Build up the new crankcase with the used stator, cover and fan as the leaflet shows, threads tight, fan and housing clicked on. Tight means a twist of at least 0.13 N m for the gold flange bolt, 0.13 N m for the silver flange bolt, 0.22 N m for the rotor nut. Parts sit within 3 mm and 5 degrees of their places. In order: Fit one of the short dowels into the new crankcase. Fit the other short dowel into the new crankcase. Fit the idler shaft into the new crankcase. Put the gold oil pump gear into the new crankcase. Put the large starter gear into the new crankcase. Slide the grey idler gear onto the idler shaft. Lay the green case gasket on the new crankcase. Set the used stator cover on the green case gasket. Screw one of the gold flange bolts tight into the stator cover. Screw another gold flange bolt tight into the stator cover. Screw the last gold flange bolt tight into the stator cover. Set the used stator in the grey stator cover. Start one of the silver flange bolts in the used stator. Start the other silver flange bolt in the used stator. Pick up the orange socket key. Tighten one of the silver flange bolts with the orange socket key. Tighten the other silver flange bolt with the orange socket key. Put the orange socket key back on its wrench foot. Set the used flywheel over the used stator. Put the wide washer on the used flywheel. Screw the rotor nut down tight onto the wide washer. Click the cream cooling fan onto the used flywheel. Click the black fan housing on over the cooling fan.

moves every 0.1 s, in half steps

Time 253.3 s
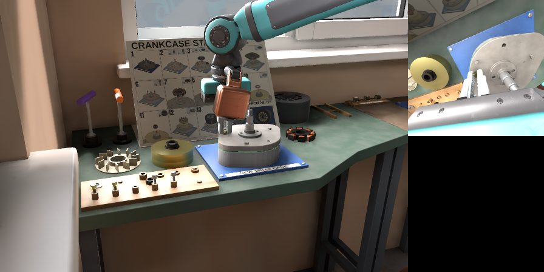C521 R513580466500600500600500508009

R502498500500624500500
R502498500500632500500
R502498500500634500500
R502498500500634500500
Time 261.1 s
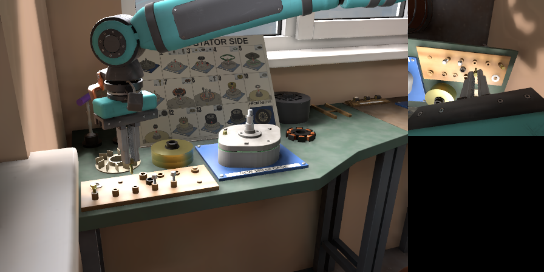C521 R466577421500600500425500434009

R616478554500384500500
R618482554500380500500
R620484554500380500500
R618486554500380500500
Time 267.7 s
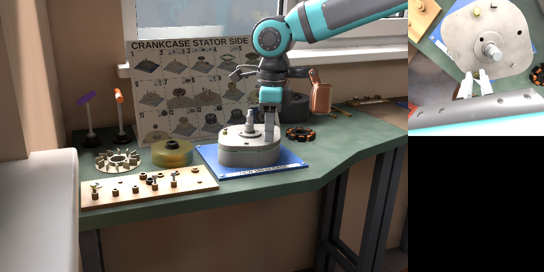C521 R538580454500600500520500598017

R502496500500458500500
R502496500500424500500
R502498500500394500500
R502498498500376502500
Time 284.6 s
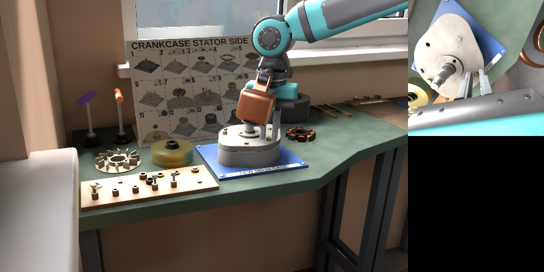C521 R538580455500600500596500474017

R502498498500404500500
R500500498500426500500
R502500500500446500500
R502500500500468500500
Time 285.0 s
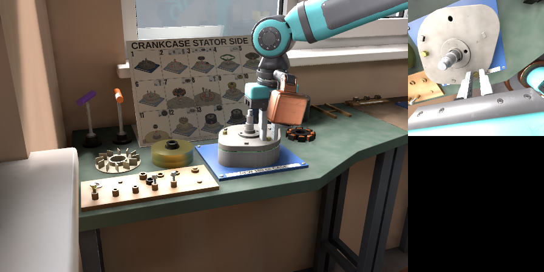C521 R538580454500600500597500525017

R502498500
hold
R502496500500500500483
hold
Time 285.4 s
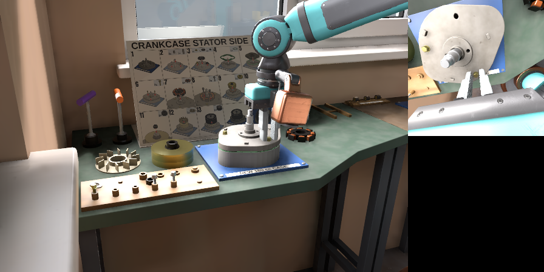C521 R538580455500600500595500531012

hold
R502498500
R502498500500506500500
R502498500500536500500
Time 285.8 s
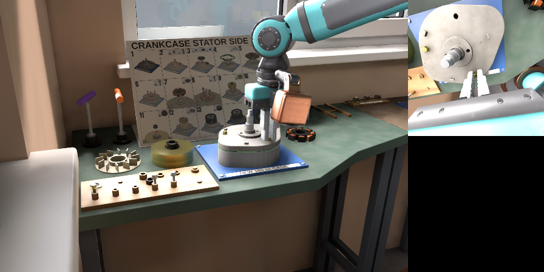C521 R538580455500600500596500529009

R502498500500572500500
R502498500500604500500
R502498500500622500500
R502498500500630500500
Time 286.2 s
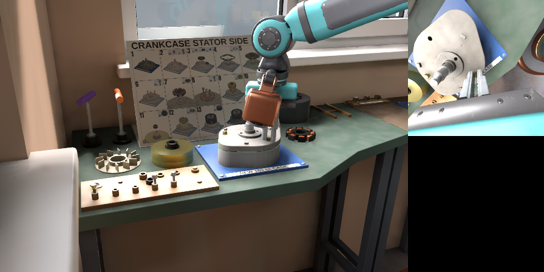C521 R538580455500600499594500466009

R502498500500634500500
R500498500500634500500
R500498500502634500500
R500498500502634500500
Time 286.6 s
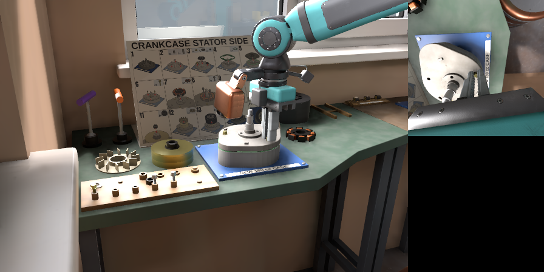C521 R538580454500600499537499407009

R500498500502634500500
R500498500502634500500
R500498500502632500500
R500498502502632500500
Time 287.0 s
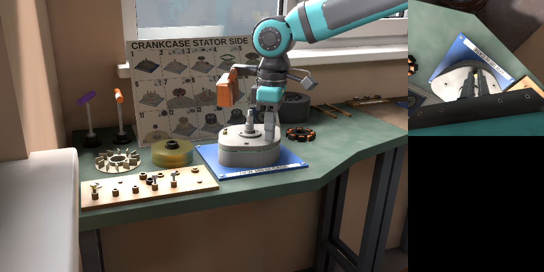C521 R538580454500600499457499410009

R500498502502634500500
R500498502502634500500
R500496502502634500500
R500496502502632500500
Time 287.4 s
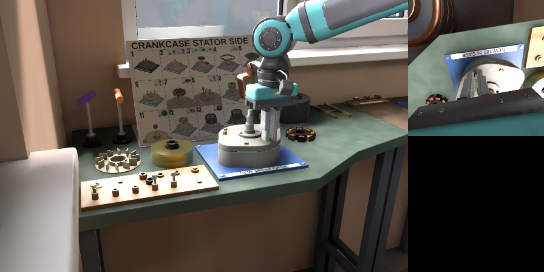C521 R538580454500600499404499472009

R500496502502634498500
R501496504502634498500
R503496504502634498500
R503496504502632500500
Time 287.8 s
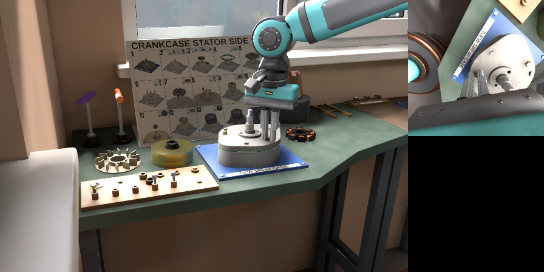C521 R538580454500600499415500552009

R503496504500632498500
R503496504500634498500
R502496502500632498500
R502496502502624498500
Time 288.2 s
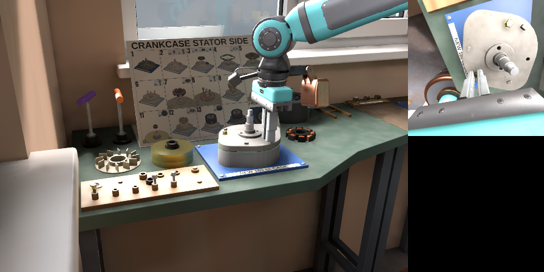C521 R538580454499600499480501598009

R504496501500608498500
R504496501500570498500
R504496501500534500500
hold
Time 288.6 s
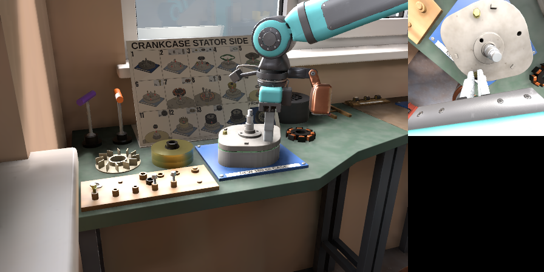C521 R538580454500600499521501598009

hold
hold
R504496501500498498510
R504496501500498498508
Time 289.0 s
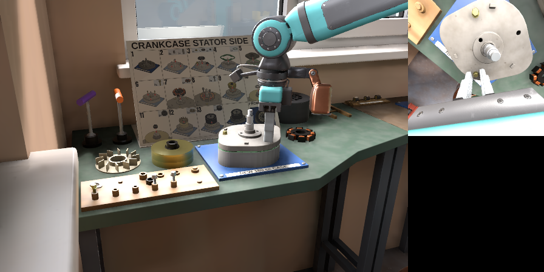C521 R538580455500600499521501598018

hold
hold
R500498498500494500500
R502498498500472502500
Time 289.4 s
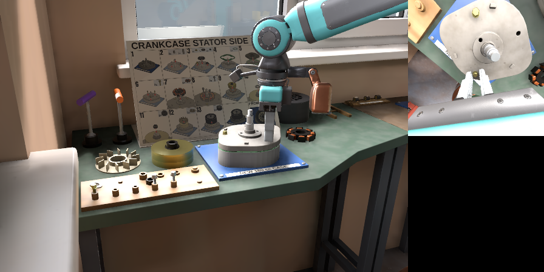C521 R538580455500600499519501598017

R502498498500442502500
R502498500500408502500
R500498500500384500500
R500498500502372500500
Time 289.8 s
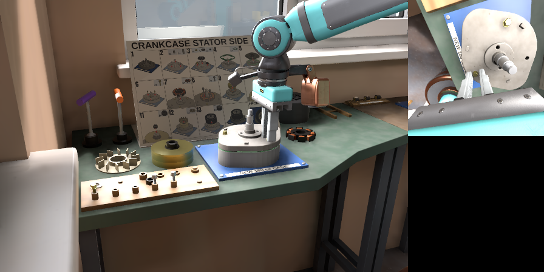C521 R538580455500600499462501593017

R502498498502368500500
R502498498500366502500
R502498498500366502500
R502498500500366502500
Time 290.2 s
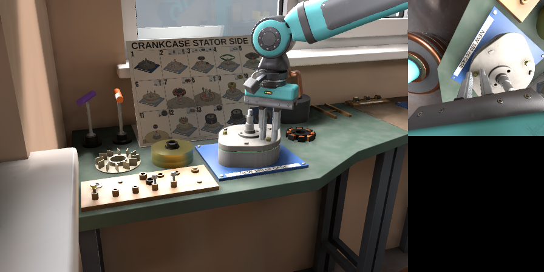C521 R538580454500600499406500534017

R502496500500366500500
R502496500500366500500
R502498500500366502500
R502498500500368502500
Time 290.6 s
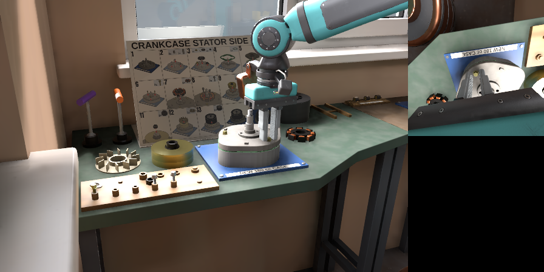C521 R538580455500600499412500453017

R502498500500368502500
R502498498500366502500
R502498498500366500500
R502498498500366500500
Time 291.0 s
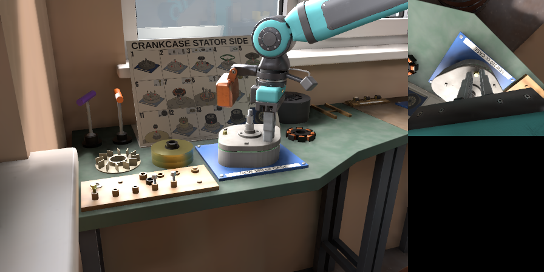C521 R538580454500600500475500403017

R502498500500366500500
R502498500498366502500
R502496500498368500500
R502496500500368500500
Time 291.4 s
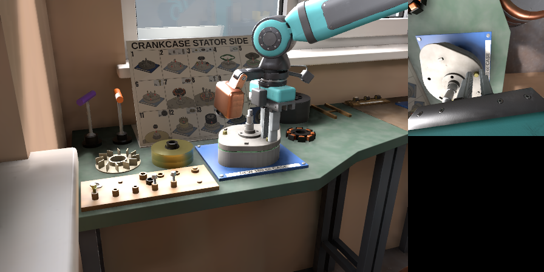C521 R538580454500600500555500416017

R500498500500366500500
R502498500500366500500
R502498500498370500500
R502498498500386500500
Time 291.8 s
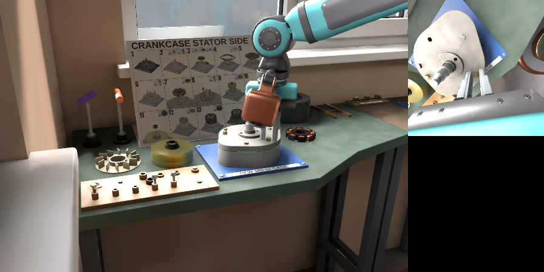C521 R538580455500600500599500483017

R502498498500404500500
R502498498500426500500
R502498500500446500500
R500498500500468500500
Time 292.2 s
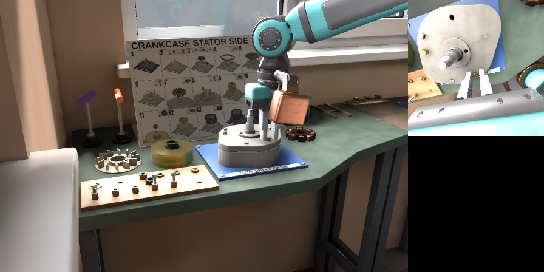C521 R538580454500600500596500528017

hold
hold
R502498500500500500483
hold
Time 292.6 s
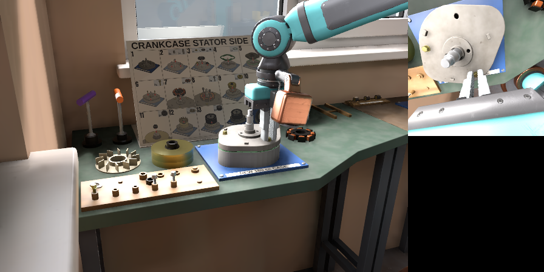C521 R538580455500600500595500531009

hold
hold
R502498500500506500500
R502498500500530500500
R502498500500560500500
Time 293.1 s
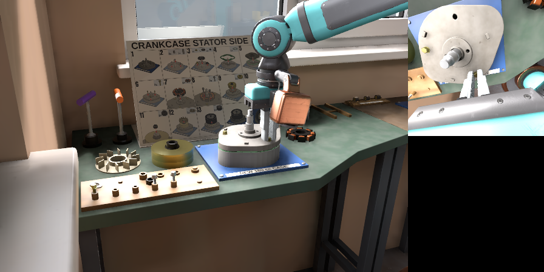C521 R538580455500600500597500526009

R502498500500594500500
R502498500500616500500
R502498500500628500500
R502498500500632500500
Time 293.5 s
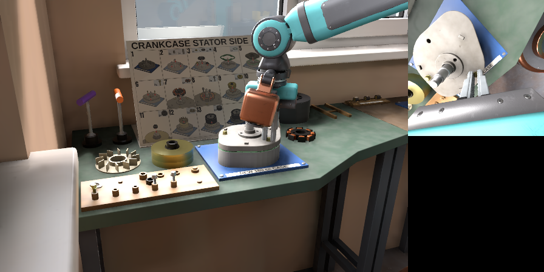C521 R538580455500600499592499461009

R500498500500634500500
R500498500500634500500
R500498500502634500500
R500498500502634500500
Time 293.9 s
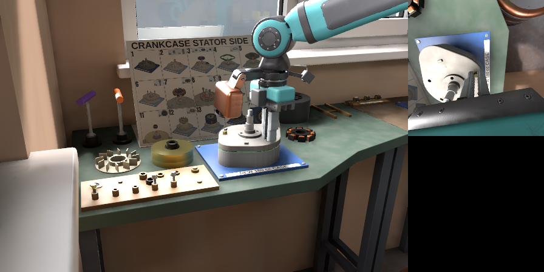C521 R539580454500600499533499406009

R500498500502634500500
R500498500502634500500
R500498502502632500500
R500498502502632500500
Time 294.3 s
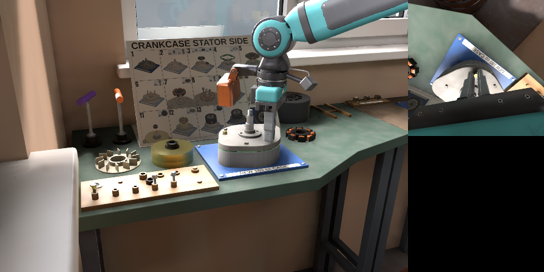C521 R538580454500600499452499412009

R500498502502634500500
R500498502502634500500
R500498502502634500500
R500498502502632498500
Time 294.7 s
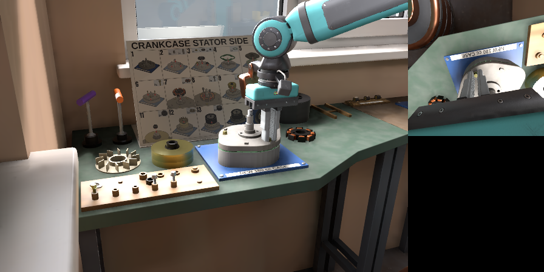C521 R538580454499600499403499476009

R501498504502634498500
R501498504502634498500
R503498504502634498500
R503498504502632498500
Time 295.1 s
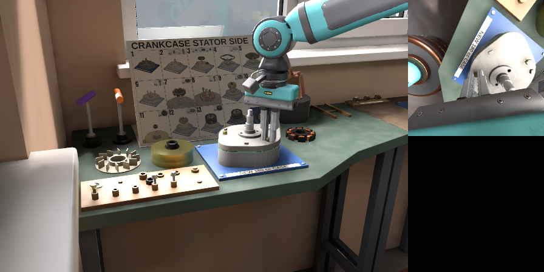C521 R538580454500600499417500556009

R503498504500634498500
R502498502500632498500
R502498502500618498500
R502498502502596498500
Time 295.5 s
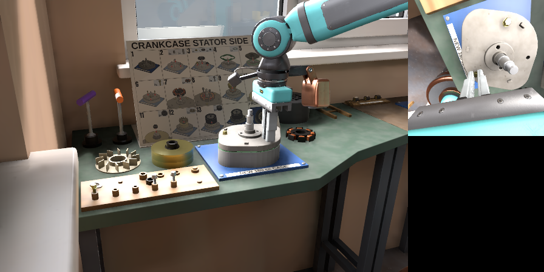C521 R538580454500600499482501598009

R502498502502562500500
hold
hold
hold
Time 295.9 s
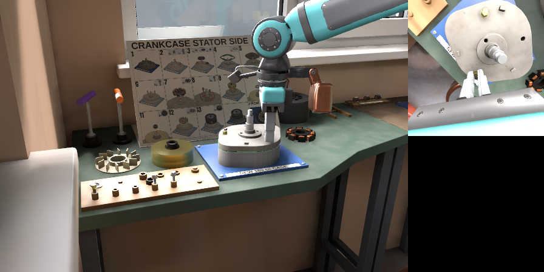C521 R538580454500600500509500600010

hold
R502498502500500500510
R502498502500500500508
hold
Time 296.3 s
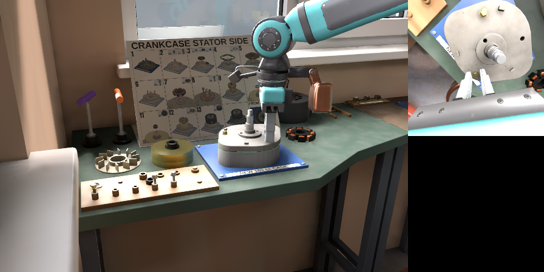C521 R538580455500600500509500600018

hold
R500490498
R500476498
R500466490500486500500
